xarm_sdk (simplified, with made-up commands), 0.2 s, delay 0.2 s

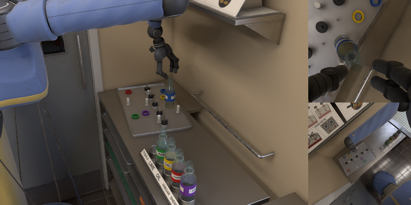R 803 62 229, 34 6 -94, 85 41 33, 36, tips 0 -30 176, 15 29 178, -15 29 178. Base. Camera 197 -1327 919, 30 81 -50, 94 -35 0
arm.set_servo_cartesian([802.6, 62.1, 228.9, 160.5, 5.1, 113.7])
arm.set_gripper_position(202)
arm.move_thumb(0.0, -29.8, 176.3)
arm.move_index(15.2, 29.0, 177.8)
arm.move_middle(-15.2, 28.8, 177.6)
base.move(0.0, 0.0, 0.0)

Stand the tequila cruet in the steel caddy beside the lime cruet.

arm.set_servo_cartesian([803.4, 62.1, 196.9, 160.5, 5.1, 113.7])
arm.set_gripper_position(157)
arm.move_thumb(0.0, -25.8, 176.3)
arm.move_index(15.2, 25.0, 177.8)
arm.move_middle(-15.2, 25.3, 177.6)
